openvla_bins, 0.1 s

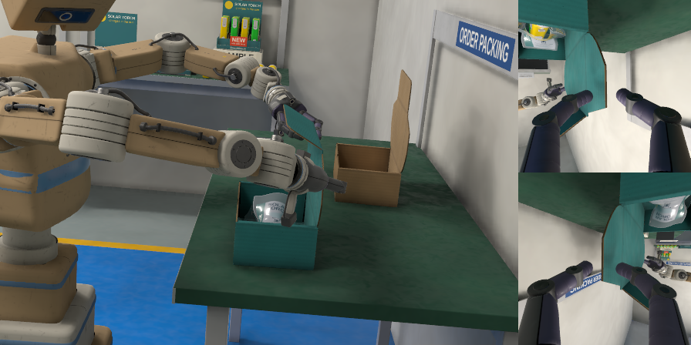R 113 22 1411, 40 15 90, -89 -19 43, 28, tips 0 -23 146, 0 22 146. L 113 -86 1811, 40 58 -71, 88 -5 46, 28, tips 0 22 146, 0 -22 146. Base. Camera 1347, 8 -96 -26

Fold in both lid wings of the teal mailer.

128 127 131 128 122 126 56 128 128 128 128 128 128 128 129 125 128 134 130 58 128 128 128 128 128 128 128 128 128
